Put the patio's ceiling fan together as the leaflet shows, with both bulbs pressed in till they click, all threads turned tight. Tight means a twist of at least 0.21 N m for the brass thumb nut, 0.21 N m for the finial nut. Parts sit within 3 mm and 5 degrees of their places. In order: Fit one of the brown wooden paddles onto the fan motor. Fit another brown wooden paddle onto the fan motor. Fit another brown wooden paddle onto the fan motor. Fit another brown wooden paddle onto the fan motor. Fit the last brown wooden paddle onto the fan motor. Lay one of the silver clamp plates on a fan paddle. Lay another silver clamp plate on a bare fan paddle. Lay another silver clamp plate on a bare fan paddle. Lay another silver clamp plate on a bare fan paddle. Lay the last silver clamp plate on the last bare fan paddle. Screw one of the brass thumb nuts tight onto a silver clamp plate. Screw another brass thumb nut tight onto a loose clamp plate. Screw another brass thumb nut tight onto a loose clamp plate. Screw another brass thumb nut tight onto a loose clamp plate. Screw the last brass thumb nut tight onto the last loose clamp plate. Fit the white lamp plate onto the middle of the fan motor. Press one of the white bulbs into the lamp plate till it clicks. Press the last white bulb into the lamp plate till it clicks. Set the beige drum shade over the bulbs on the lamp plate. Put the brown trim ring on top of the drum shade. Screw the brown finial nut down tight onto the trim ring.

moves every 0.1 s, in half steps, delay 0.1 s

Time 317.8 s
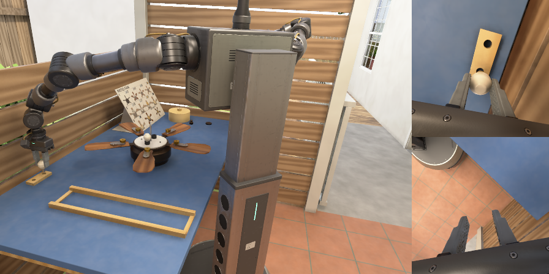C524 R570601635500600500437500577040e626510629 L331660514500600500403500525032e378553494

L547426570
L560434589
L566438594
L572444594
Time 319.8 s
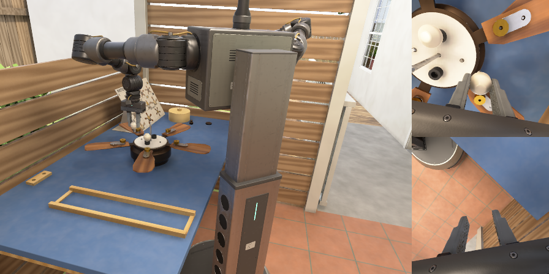C524 R570601635500600500437500577040e626510629 L421634573499600500403499526032e386540531

L562502502
L532502500
hold
L500502500
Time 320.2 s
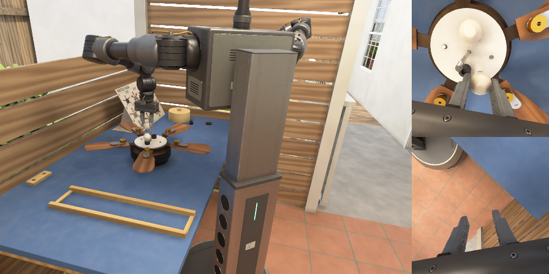C524 R570601635500600500437500577040e626510629 L435634574499600500403499526032e392541540

hold
hold
L522504501
L539506502e521498531
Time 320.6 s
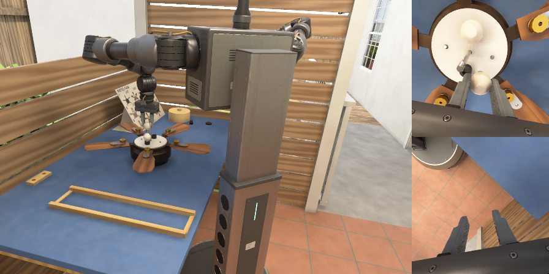C524 R570601635500600500437500577040e626510629 L435634574500600500403500526032e392541540

L545512501e526488540
L533518503e521494531
L520524502e512504517
L506528500e506516506
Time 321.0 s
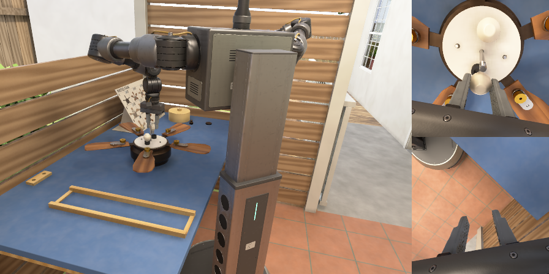C524 R570601635500600500437500577040e626510629 L442636574499600500403499526032e396540546

L499528498
L499528498
L500524500
L500522500
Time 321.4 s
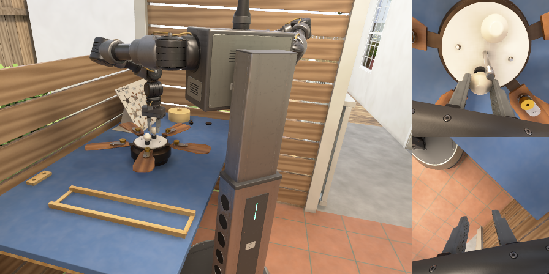C524 R570601635500600500437500577040e626510629 L443642574500600500403500526032e397544547

L500524500
L500530500
hold
hold
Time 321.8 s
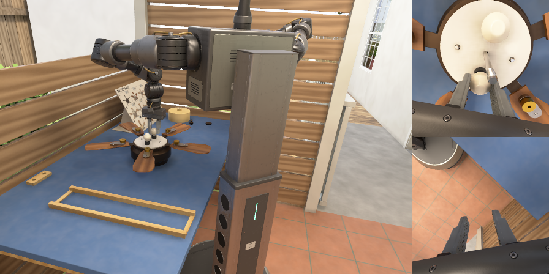C524 R571601634500600500437500577040e626510629 L443642574499600500403499526032e397545547

L500520500499500498500
L499510498
L499500498
L500490500
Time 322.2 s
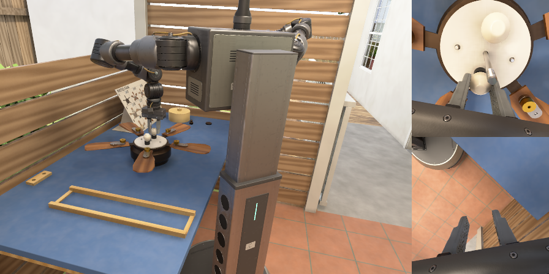C524 R570601635500600500437500577040e626510629 L443642574499600500403499526032e397545547

hold
L500492500
hold
hold
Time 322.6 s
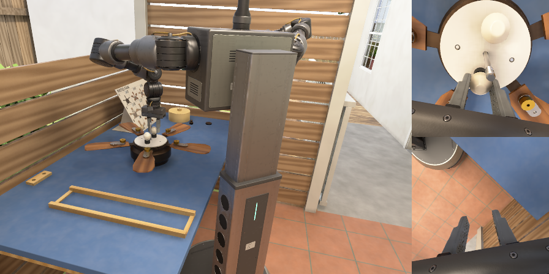C524 R570601635500600500437500577040e626510629 L443641574500600500403500526032e397544547

hold
R519512506500500500516 L500506500
R541522515 L500512500500500500516
R571538528
R591546536 L500502500
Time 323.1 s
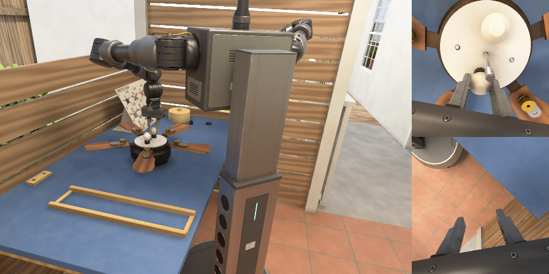C524 R573602636500600500437500577056e629512628 L443642574500600500403500526035e397544547

R600552540e572536465 L500478500
R595548537 L502450499
R576536529 L502422499
R555526519e526516483 L495406498e492422494
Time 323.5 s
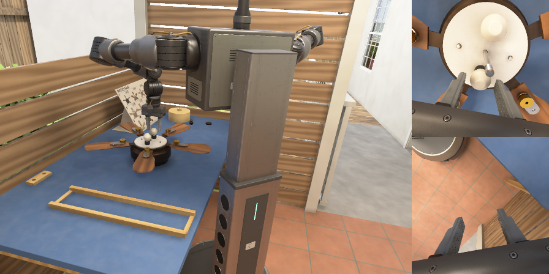C524 R591611643499600500437500577056e642519622 L443638574500600500403500526048e396541547

R527514510e516508490 L475398489e485398475
L452398476e472392448
R500504500 L423412461
L402426449
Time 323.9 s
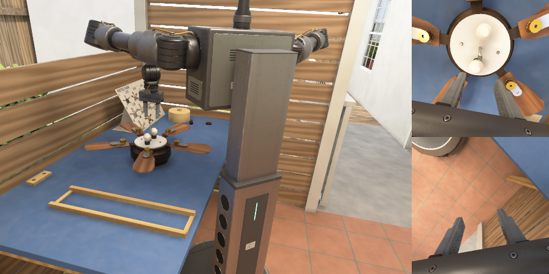C524 R598615646500600500437500577056e646521619 L439619573500600500403500526048e393524542

L394440445e450450380
L400446448e463448386
L421458462e476462411
L444470473e485480438
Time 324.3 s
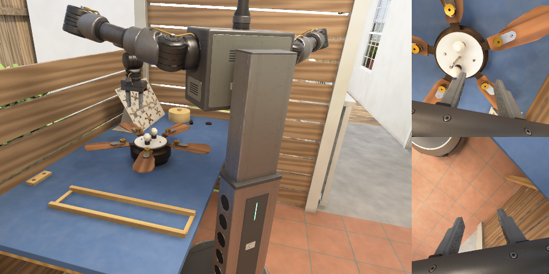C524 R598614646500600500437500577056e646521619 L420605563500600500403500526048e384513520

L472486486
hold
L497502499
hold
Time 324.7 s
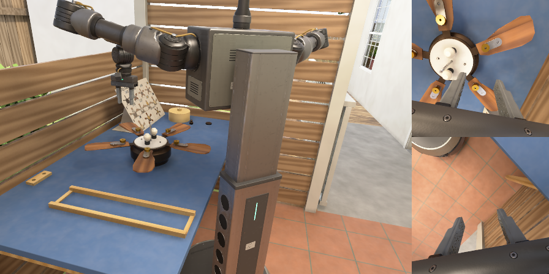C524 R598614646500600500437500577056e646521619 L413601559500600500403500526048e382511512

L500502500
B496500495
B485500482
R503502497 L502502499 B469501463
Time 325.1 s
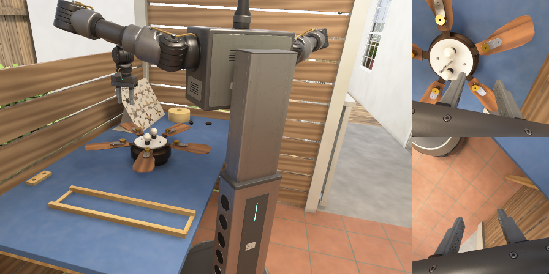C524 R599615645500600500437500578056e647521618 L413601560500600500404500527048e382511512

L507498496 B454502447
R513498487 B446503437
L509494490 B443503435
R502498495 B448503441
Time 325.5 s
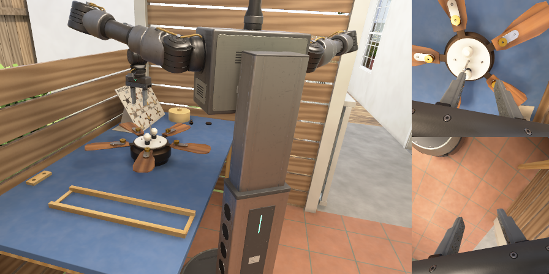C524 R629615615500600500450500587056e668521587 L432601561500600500409500542048e391511518

B458502453
B473501470
R492504509 L492508507 B492500487
R495506510 B509500487
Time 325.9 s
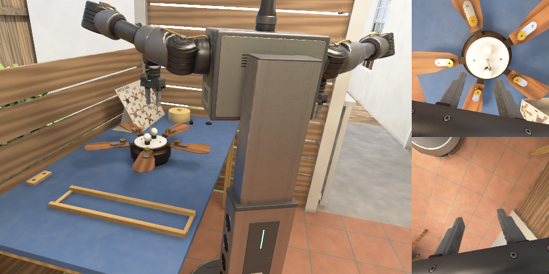C524 R647614588500600501461499592056e686521550 L445600558500600500415500552048e402511522

B525500471
B538499451
L505504509 B548497437
R507508502 B552497431
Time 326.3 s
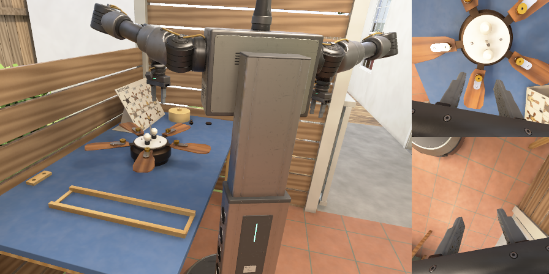C524 R655614591500600500469500595056e690521549 L451601578500600500420500560048e404511540

B552497433
B546498443
R497498497 B536498454
B523499471
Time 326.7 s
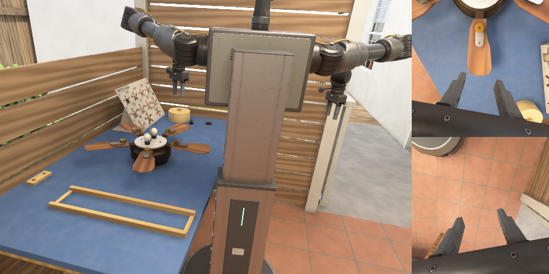C524 R675615590500600500487500599056e701521542 L472601615500600500432500573048e419511586

B509500490
R496498495 L497498491 B504500510
B507500524
R494498502 L492502496 B513500537
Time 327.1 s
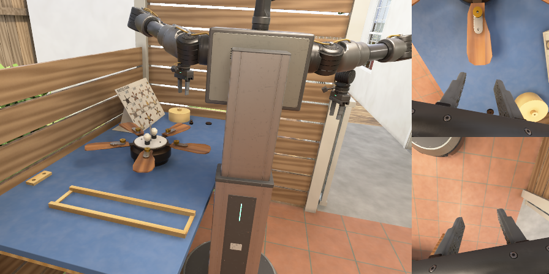C524 R678614591500600500489500599056e704521541 L475601620500600500433500574048e424511598

B518500548
R498506513 B522501558
B526501567
L497502497 B528502574
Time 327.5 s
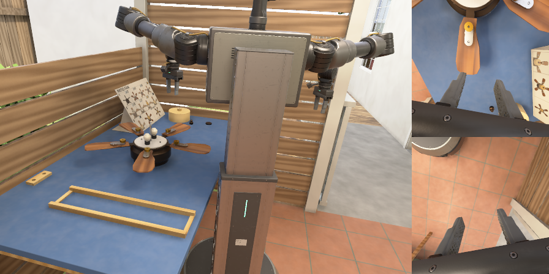C524 R664615618500600500475500597056e698521567 L459601616500600500423500564048e413511588

B529502577
L497502497 B530502582
R498502501 B531502582
B531502580
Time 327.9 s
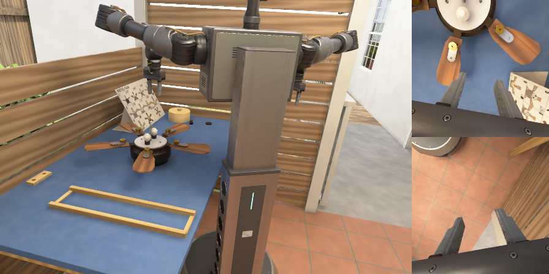C524 R635614652500600500454500589056e680521611 L436601605500600500411500545048e398511568

B528502574
B526502568
B523501562
B520501551
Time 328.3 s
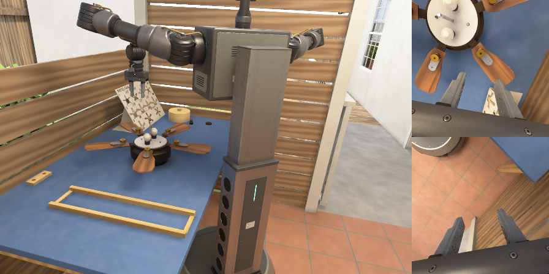C524 R599614681500600500435500576056e648521656 L416601590500600500403500524048e386511542

B515501539
R504502499 L503502501 B510500527
R506502498 B505500513
R507502496 L504500501 B501500507
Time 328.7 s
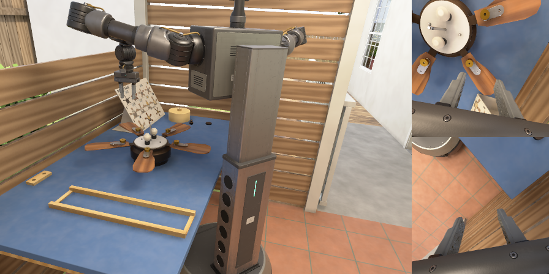C524 R584614690500600500429500570056e636521667 L409601583500600500401500516048e384511533

B499500511
B499500522
B499500533
R494500500 L495504498 B499500543
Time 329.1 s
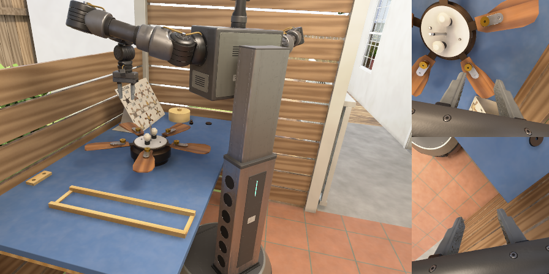C524 R579615691500600500426500567056e632521671 L409601578500600500401500512048e384511528

R494500500 B498500553
B498500561
B497500568
L501502497 B497500574
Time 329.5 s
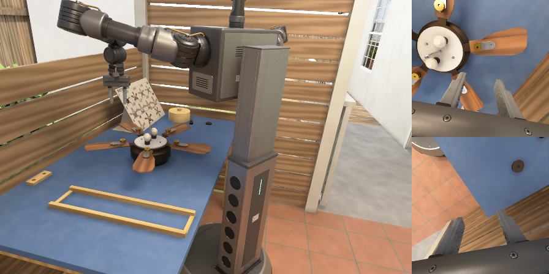C524 R554614695500600500416500555056e612521682 L404601556500600500400500496048e388511505

R497502499 L499502498 B497500579
B497500584
B497500584
B497500585
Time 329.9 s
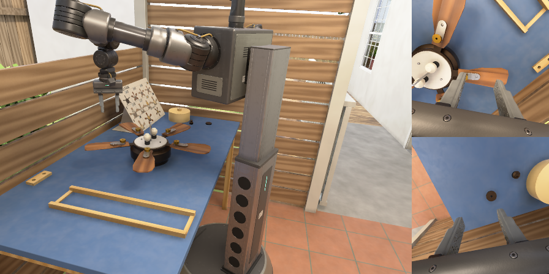C524 R519615693500600500406500534056e579521693 L404601524500600500404500473048e400511471

B497500584
B497500581
B497500577
B497500571
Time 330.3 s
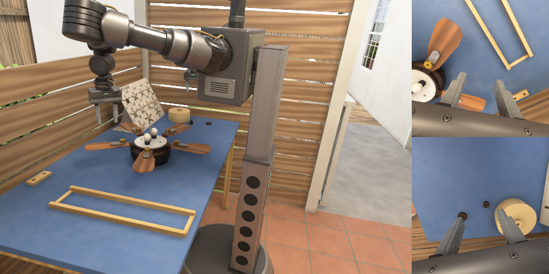C524 R480614681500600500400500508056e533521697 L414601487500600500414500449048e427511432

R501502502 B497500565
B498500558
R503502501 B498500549
B498500538
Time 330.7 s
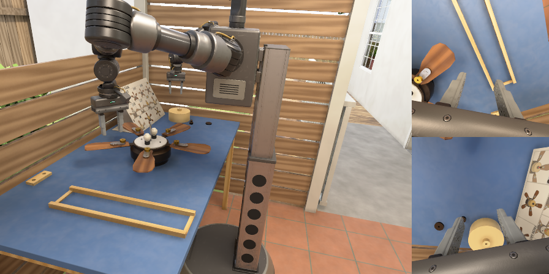C524 R460614669500600500400500493056e512521694 L424601468500600500423500436048e443511417

L499502503 B499500528
R503502503 B500500517
L499502504
hold
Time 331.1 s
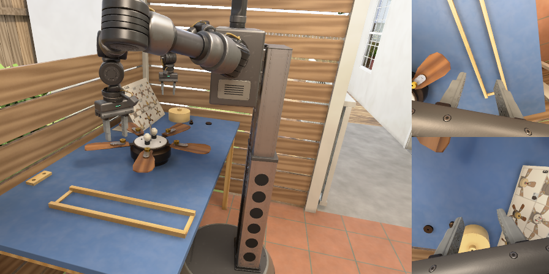C524 R451614663500600500401500486056e499521691 L430601459500600500428500431048e454511409

hold
hold
hold
hold
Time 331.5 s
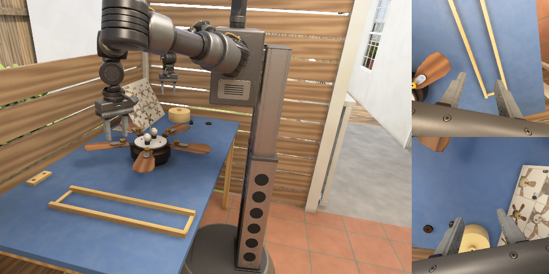C524 R451614663500600500401500486056e499521691 L430601460500600500428500431048e454511409

R500502500
hold
hold
hold
hold
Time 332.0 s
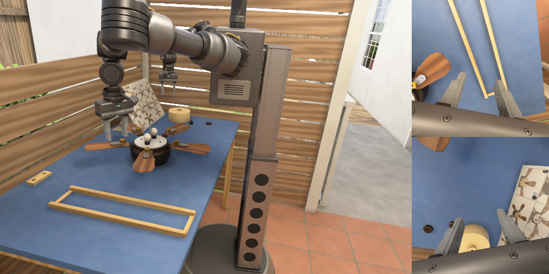C524 R451614663500600500401500486056e499521691 L430601460500600500428500431048e454511409

R505512521
R509526545
R517542579
R521552598
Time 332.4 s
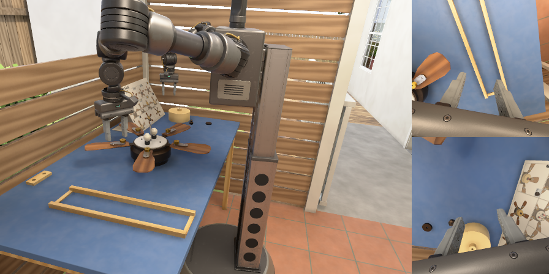C524 R452617668500600500401500486056e501523692 L429601460500600500428500431048e454511409

R525560616e546544516
R525562621e541546514
R525562622
R525562621
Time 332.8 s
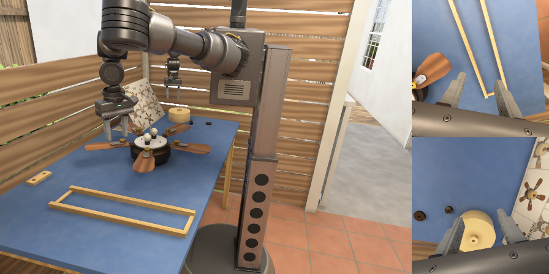C524 R457628690500600499401500486056e510530695 L430601460500600500428500431048e454511409

R525564622
R525564621
R523564609
R518562589e471544491
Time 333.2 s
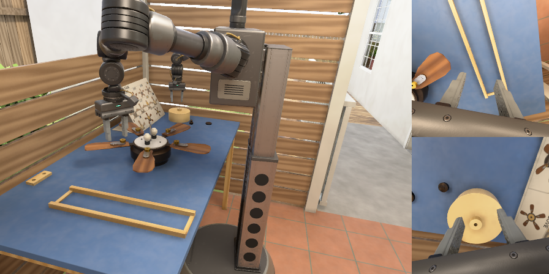C524 R462640713500600499401500486056e510536695 L430601460500600500428500431048e454511409

R511560556e473548490
R504554524
R499536504
hold
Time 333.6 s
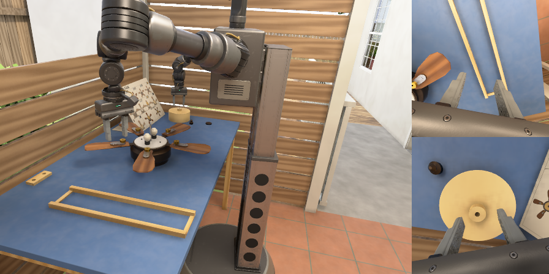C524 R464651723500600500401500486056e504545693 L430601460500600500428500431048e454511409

hold
hold
R505514502
R510526503
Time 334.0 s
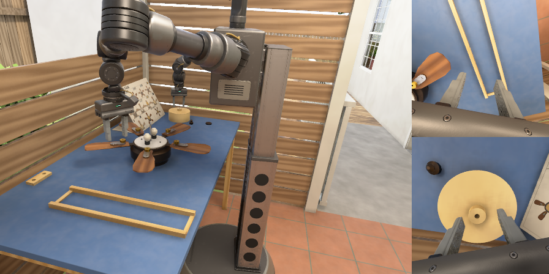C524 R464651723500600500401500486056e504545693 L430601460500600500428500431048e454511409

R510534503
R505532502500502500462
R502522499
hold
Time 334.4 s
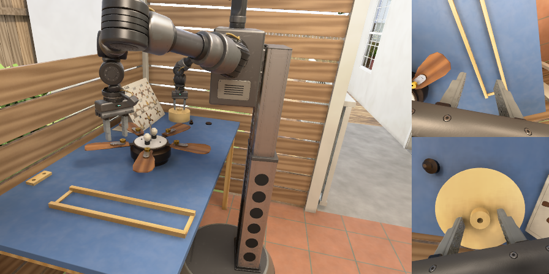C524 R465657724500600500401500486055e503548692 L430601460500600500428500431048e454511409

hold
hold
hold
R498498501
R498476501
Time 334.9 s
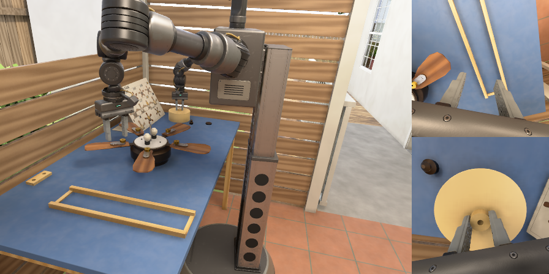C524 R465657723500600500401500487029e503549692 L430601460500600500428500431048e454511409

R499452496
R492434475
R481430450
R464438415
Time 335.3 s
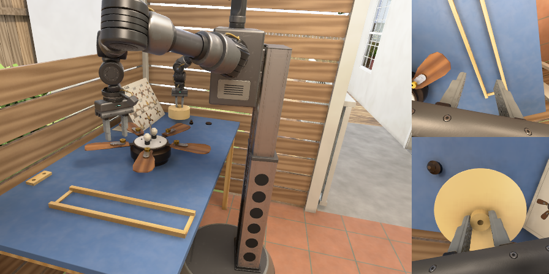C524 R464650722500600500401500487029e506544693 L429601460500600500428500431048e454511409

R455452393
R448462378e485480499
R447464377e468478494
R448464378e458480489
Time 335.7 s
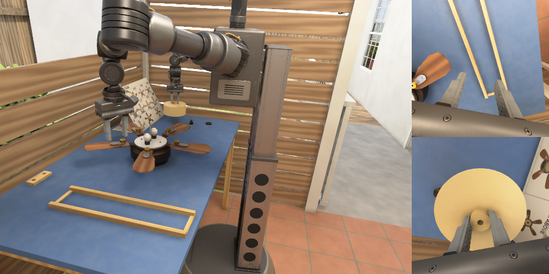C524 R457640704500600500401500487029e508539694 L430601460500600500428500431048e454511409

R450464378
R449464376
R449464376
R447462377
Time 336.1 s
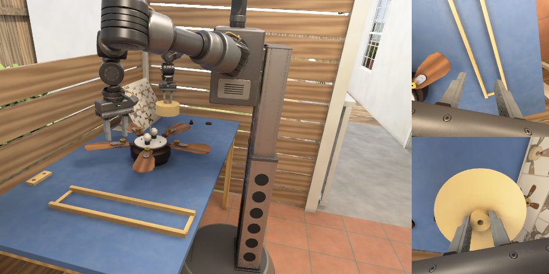C524 R447633681500600500401500487029e500536692 L430601460500600500428500431048e454511409

R450464378
R449462376e417480457
R450464380e415474449
R448462378e412462439
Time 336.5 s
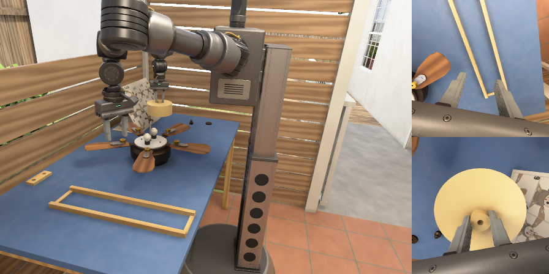C524 R437626657500600500401500487029e485534685 L429601460500600500428500431048e454511409

R450464378e410454429
R450462378500502500500e411448419
R450462378e415458413
R450464380e423468410
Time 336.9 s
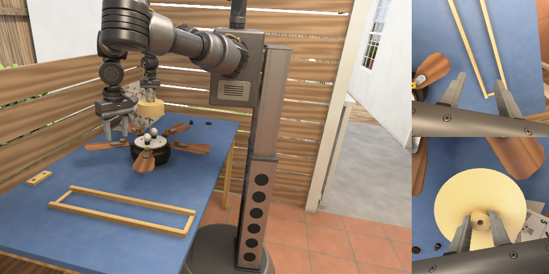C524 R426617631500600500401500488029e464524668 L429601460500600500428500431048e454511409

R448464378e429460404
R450464378e435454396
R450462378
R451462383
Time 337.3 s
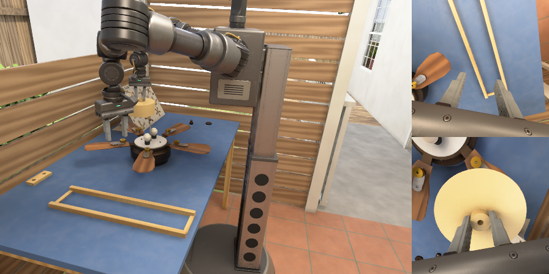C524 R416610608500600500401500488029e451517648 L429601460500600500428500431048e454511409

R457468394
R466476419
R476484443
R488490470
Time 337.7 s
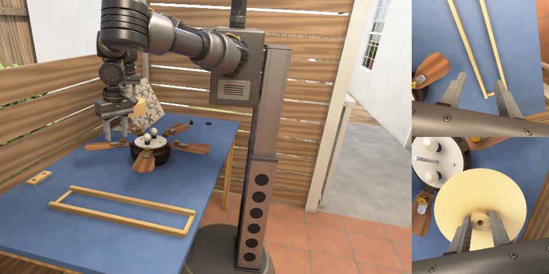C524 R409605590500600500401500488029e445515634 L429601460500600500428500431048e454511409

hold
R500500500
hold
hold
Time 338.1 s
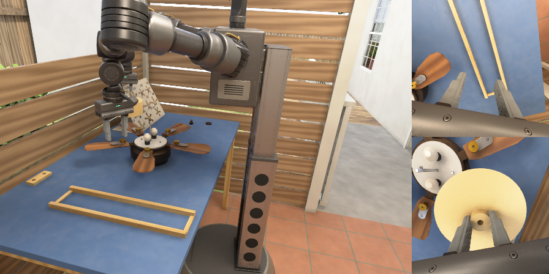C524 R407604586500600500401500488029e444515631 L430601460500600500428500431048e454511409

R521502487e502480495
R545502470e503474490
R577500448e501476485
R598502435
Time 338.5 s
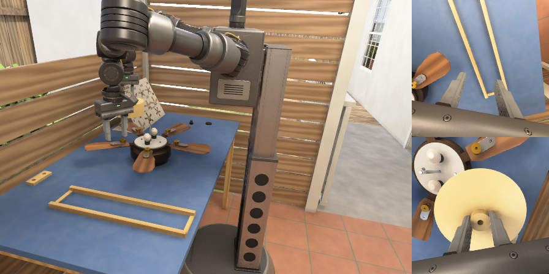C524 R411604584500600500401500488029e444512630 L429601460500600500428500431048e454511409

R612502426
R614506425
R596518435
R574534449
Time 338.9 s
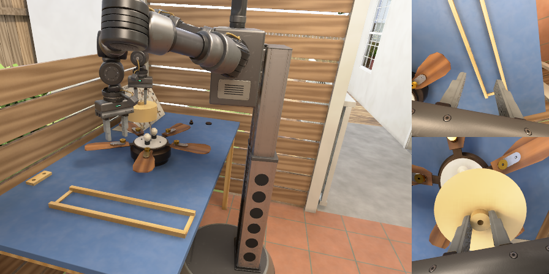C524 R430604571499600500401499488029e443512625 L430601460500600500428500431048e454511409

R541558471e486538471
R518574490e488548483
R503576501
R501564502
